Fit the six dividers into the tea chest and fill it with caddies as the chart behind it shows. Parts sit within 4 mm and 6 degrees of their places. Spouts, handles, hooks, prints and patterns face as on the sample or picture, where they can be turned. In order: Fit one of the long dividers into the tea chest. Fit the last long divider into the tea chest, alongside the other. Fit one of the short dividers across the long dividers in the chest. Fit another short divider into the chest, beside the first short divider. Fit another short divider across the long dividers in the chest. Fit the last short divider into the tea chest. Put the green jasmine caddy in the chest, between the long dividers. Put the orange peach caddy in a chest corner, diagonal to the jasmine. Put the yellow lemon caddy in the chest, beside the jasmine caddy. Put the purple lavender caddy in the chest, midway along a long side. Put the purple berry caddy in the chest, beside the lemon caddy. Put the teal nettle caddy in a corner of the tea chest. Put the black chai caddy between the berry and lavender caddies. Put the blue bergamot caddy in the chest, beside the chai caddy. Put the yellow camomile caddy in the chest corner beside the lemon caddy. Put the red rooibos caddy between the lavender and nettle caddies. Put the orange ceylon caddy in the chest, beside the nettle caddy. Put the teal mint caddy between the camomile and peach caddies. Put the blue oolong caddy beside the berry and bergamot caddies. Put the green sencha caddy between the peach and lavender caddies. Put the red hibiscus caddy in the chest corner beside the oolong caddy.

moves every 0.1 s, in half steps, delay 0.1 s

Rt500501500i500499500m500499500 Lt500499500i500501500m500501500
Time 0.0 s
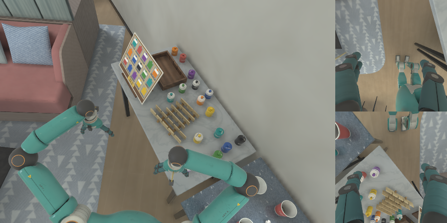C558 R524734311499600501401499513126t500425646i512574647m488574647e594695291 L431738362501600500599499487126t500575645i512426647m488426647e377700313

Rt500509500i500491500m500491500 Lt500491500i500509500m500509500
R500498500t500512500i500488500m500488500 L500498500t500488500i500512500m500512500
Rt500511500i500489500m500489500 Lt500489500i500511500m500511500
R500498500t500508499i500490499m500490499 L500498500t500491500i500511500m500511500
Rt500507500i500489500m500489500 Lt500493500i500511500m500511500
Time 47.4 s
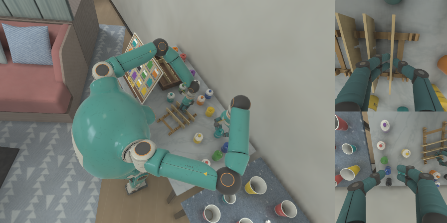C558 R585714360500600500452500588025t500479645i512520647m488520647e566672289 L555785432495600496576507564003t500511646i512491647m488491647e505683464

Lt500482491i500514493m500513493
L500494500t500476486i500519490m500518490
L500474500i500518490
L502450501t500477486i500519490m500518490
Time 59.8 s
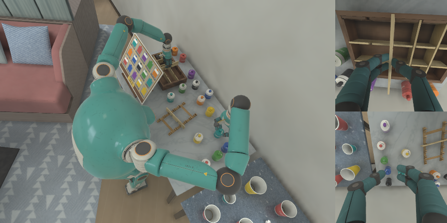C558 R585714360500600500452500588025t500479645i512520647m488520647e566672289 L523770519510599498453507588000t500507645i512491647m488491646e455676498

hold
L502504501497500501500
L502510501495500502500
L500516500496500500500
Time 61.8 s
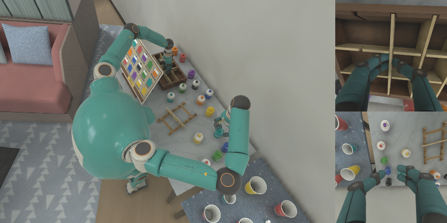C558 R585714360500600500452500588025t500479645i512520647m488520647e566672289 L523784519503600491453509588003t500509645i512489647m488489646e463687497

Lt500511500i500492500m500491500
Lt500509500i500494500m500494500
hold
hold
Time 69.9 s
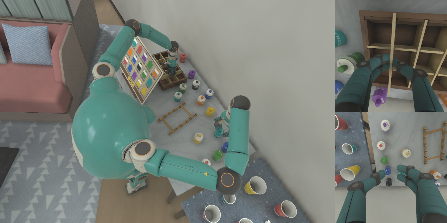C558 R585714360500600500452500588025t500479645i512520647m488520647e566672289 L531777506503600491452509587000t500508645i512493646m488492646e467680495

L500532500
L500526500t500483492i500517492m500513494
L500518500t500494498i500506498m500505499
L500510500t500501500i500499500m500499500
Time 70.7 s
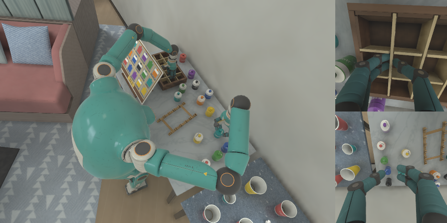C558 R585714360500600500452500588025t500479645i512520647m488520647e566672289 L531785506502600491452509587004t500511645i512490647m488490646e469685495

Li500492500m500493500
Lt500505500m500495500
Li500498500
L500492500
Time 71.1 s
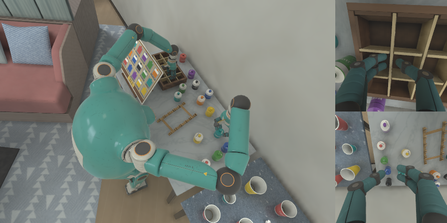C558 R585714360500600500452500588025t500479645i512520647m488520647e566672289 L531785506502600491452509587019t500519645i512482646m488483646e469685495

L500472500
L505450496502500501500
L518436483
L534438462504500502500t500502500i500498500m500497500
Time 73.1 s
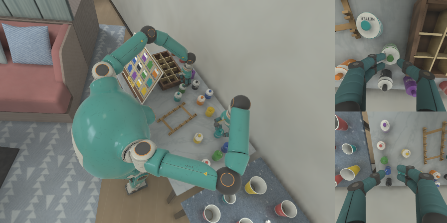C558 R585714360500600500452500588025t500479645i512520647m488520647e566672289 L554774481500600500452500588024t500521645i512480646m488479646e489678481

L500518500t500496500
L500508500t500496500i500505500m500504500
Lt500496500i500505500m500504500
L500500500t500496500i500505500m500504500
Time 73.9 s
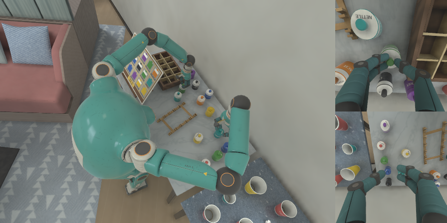C558 R585714360500600500452500588025t500479645i512520647m488520647e566672289 L554777481500600500452500588011t500515646i512487647m488487647e489680481

Lt500490496i500507498m500505498
L500496500t500492497i500506498m500505498
L500480500500502500500i500506498m500505498
L499462502500506500500m500506498
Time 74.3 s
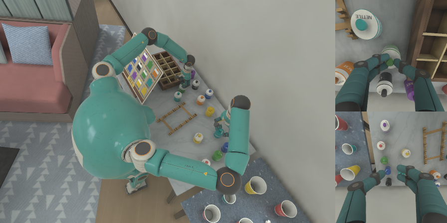C558 R585714360500600500452500588025t500479645i512520647m488520647e566672289 L553777481500600500452500588008t500513645i512489646m488487646e489680481

L497444505500518500500
L490438510500534500500t500493497i500506498
L481444526498552499500t500492497i500507498m500506498
L470458538497566501500t500491496i500508497m500507497
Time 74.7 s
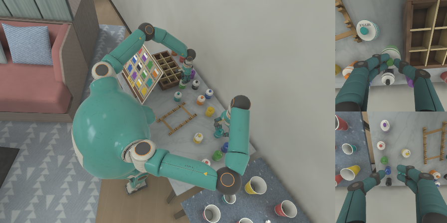C558 R585714360500600500452500588025t500479645i512520647m488520647e566672289 L553767482500600500465500594008t500513645i512489646m488487646e486674482

L462474550497572501500
L460484553497576501500t500490496m500508497
L459490555499578502500
L457492554499578502500
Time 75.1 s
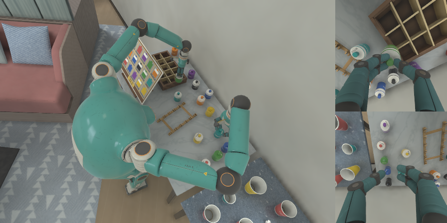C558 R585714360500600500452500588025t500479645i512520647m488520647e566672289 L544760494500600499522502597008t500513645i512489646m488487646e476673489

L457494554499576502500
L458496557497576501500e464502517
L458496557498570499500e466502516
L461498551500562500500
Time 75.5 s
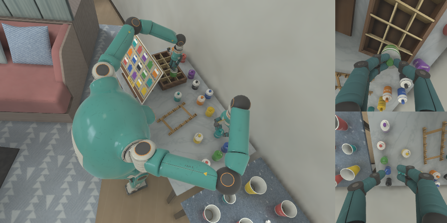C558 R585714360500600500452500588025t500479645i512520647m488520647e566672289 L535759506499600498571502571007t500513645i512489646m488487646e467675493

L469504540500546500500
L479512527499530502500
L490514515
L498514504502504501500
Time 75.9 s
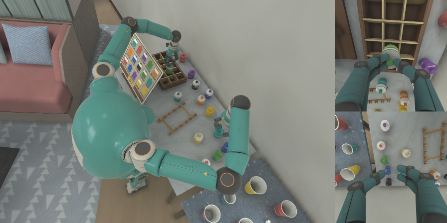C558 R585714360500600500452500588025t500479645i512520647m488520647e566672289 L529760513498600498588503547007t500513645i512489646m488487646e462676496

L501510498
hold
hold
hold
L499510497501500498500
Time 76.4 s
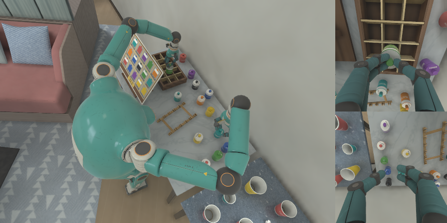C558 R585714360500600500452500588025t500479645i512520647m488520647e566672289 L529762514498600499589503546007t500513645i512489646m488487646e462677496

L500520496504500497500
L499534497
L500542500
L498544499
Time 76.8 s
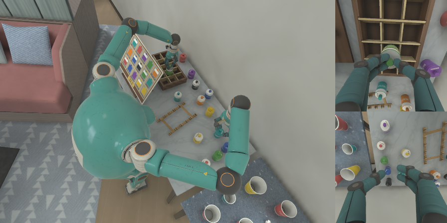C558 R585714360500600500452500588025t500479645i512520647m488520647e566672289 L529766513499600501589501546007t500513645i512489646m488487646e462679496

L500538500t500493497i500506498m500506498
L500530500t500498499i500502499m500502499
L500518500t500501500i500499500m500499500
L500508500t500502500i500498500m500498500
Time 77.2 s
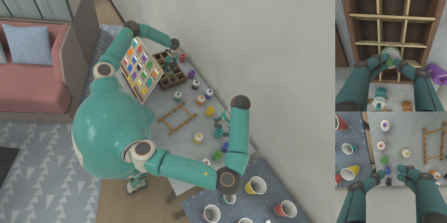C558 R585714360500600500452500588025t500479645i512520647m488520647e566672289 L529774513499600501588501547008t500513645i512489646m488487646e464683496

Lt500503500i500496500m500497500
Lt500504500i500495500m500496500
Lt500508500i500491500m500493500
Lt500509501i500491500m500492501
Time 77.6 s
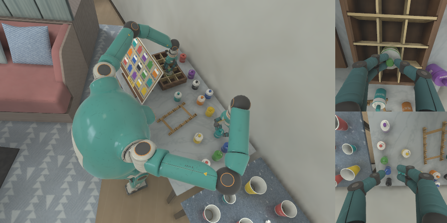C558 R585714360500600500452500588025t500479645i512520647m488520647e566672289 L529775513499600501588501547013t500515644i512486646m488485646e464683496

Lt500509501i500491500m500492501
L497494501m500493501
L497472501t500503501i500499500
L507452495500502500500t500498501i500502501m500499501
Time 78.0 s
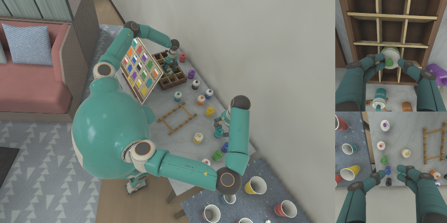C558 R585714360500600500452500588025t500479645i512520647m488520647e566672289 L529775513499600501588501547028t500523645i512478646m488479646e464683496

L527448476500506500500t500497500m500503500
L548462453500514500500i500503500m500504500
L572482430500526500500i500502500e559492475
L587498415500534500500m500502500e578502465
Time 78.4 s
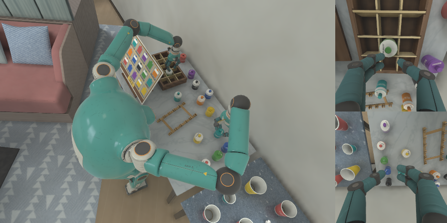C558 R585714360500600500452500588025t500479645i512520647m488520647e566672289 L534765508499600501591501542027t500522645i512478647m488477647e466679495

L593504407500538500500
L593504407498542499500
L592508406498544499500
L593508407500542500500
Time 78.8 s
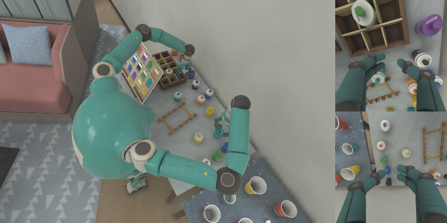C558 R585714360500600500452500588025t500479645i512520647m488520647e566672289 L551765491499600501598501519025t500522645i512480647m488479647e483681486

L595508408501542498500
L593508409499542497500
L588508413498540499500
L578506424500534500500
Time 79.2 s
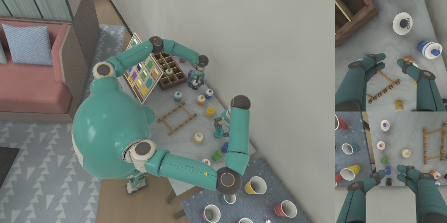C558 R585714360500600500452500588025t500479645i512520647m488520647e566672289 L573767469500600500599500484025t500522645i512480647m488479647e501688471

L560506444501524498500
L539504466501512498500
L518502484
L504502497500502500500
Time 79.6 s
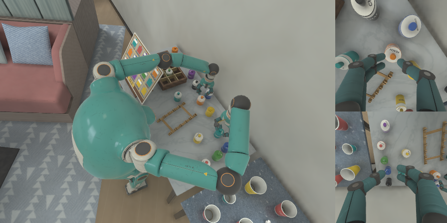C558 R585714360500600500452500588025t500479645i512520647m488520647e566672289 L586768456500600500594500466025t500522645i512480647m488479647e512697452

L501500503
hold
hold
L503512499
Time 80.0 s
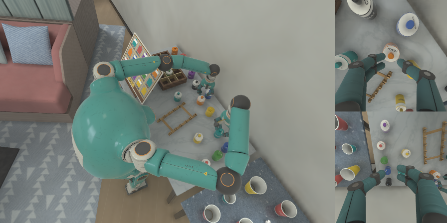C558 R585714360500600500452500588025t500479645i512520647m488520647e566672289 L586769456500600500594500465025t500522645i512480647m488479647e513697451

L504526497
L502538496
L503536499t500496500i500505500m500505500
L503528499
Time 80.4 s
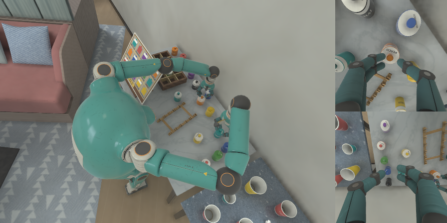C558 R585714360500600500452500588025t500479645i512520647m488520647e566672289 L587773455500600500594500465025t500522645i512480647m488479647e514701448

L501520498t500496500i500505500m500505500
L500510500t500496500i500506500m500505500
Lt500496500i500506500m500505500
Lt500496500i500506500m500505500
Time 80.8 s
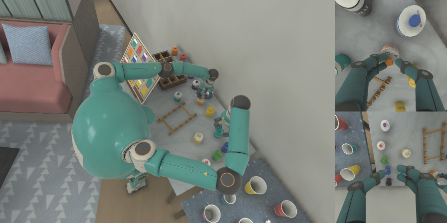C558 R585714360500600500452500588025t500479645i512520647m488520647e566672289 L587778455500600500594500465016t500518645i512485647m488484647e514705444

Lt500496501i500506500m500506500
Lt500499499i500502499m500501499
Lt500495498i500504498m500503498
L500498500t500491496i500507497m500506497
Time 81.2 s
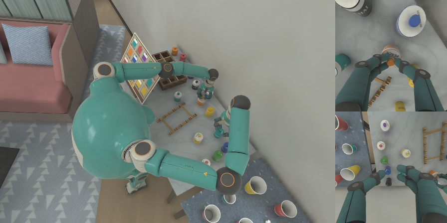C558 R585714360500600500452500588025t500479645i512520647m488520647e566672289 L587778455500600500594500465010t500516646i512489647m488488647e514705444

L498480504500498500500t500489495i500508496m500508496
L493460510500494500500m500508497
L483450523501482498500t500490496i500508497m500508497
L472454535500470500500
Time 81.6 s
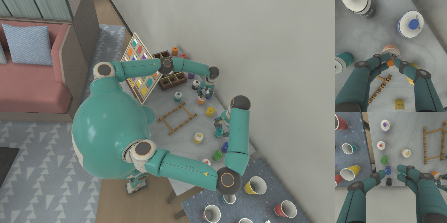C558 R585714360500600500452500588025t500479645i512520647m488520647e566672289 L586773456500600500595500468007t500514645i512490646m488488646e513701449

L467456544500452500500
L466460545500436500500e469452554
L465464547498422499500e468454546
L463468548497414501500e467460544
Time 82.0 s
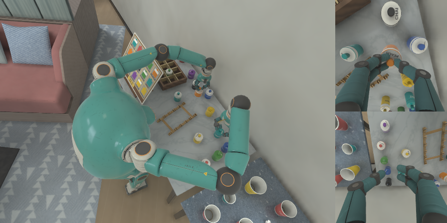C558 R585714360500600500452500588025t500479645i512520647m488520647e566672289 L579764466500600500600500507008t500514645i512490647m488488646e507690462

L462470550499408502500e466466541
L461476551499408502500e466472538
L462476552500408500500
L460480553500408500500
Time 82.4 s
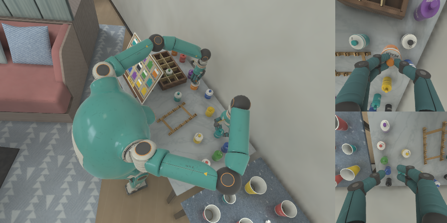C558 R585714360500600500452500588025t500479645i512520647m488520647e566672289 L571757476500600499574501567008t500514645i512490647m488488646e500683472

L458488552499408502500
L459488555500408500500
L459490555500408500500
L459494555498408499500
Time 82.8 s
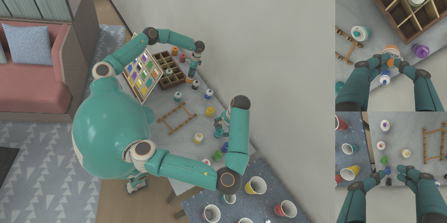C558 R585714360500600500452500588025t500479645i512520647m488520647e566672289 L563755487500600499524501597008t500514645i512490647m488488646e491678479

L459496555500412500500
L459496555500416500500
L460496553500428500500e468484517
L462498550500444500500e472488514
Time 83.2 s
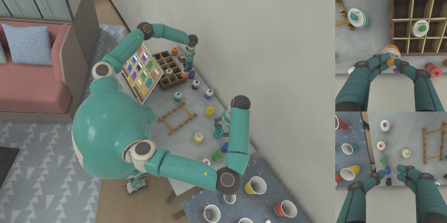C558 R585714360500600500452500588025t500479645i512520647m488520647e566672289 L555754498501600498460502592008t500514645i512490647m488488646e484675484

L471508537500462500500e480498512
L482522524500476500500e491508509
L493526510500488500500
L499516502
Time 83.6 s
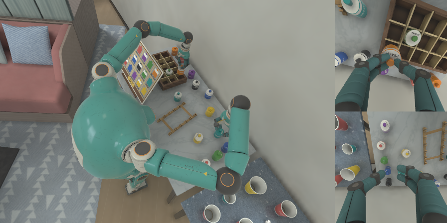C558 R585714360500600500452500588025t500479645i512520647m488520647e566672289 L548757507501600498432502574008t500514645i512490647m488488646e480674487

L500506500
hold
hold
hold
L502510496497502501500
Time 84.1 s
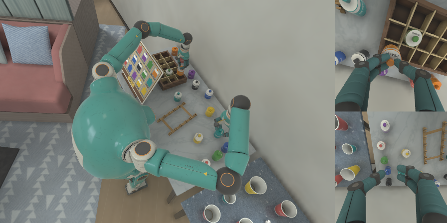C558 R585714360500600500452500588025t500479645i512520647m488520647e566672289 L548758507502600498432502573008t500514645i512490647m488488646e479675487

L503520495
L502528496
L501532498
L499540497
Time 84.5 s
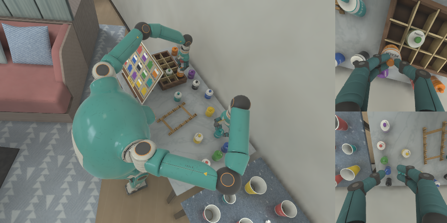C558 R585714360500600500452500588025t500479645i512520647m488520647e566672289 L549762506501600497433503574008t500514645i512490647m488488646e481677487

L500544500
L500544500
L500540500t500492497i500506497m500506498
L500528500t500497499i500502499m500502499
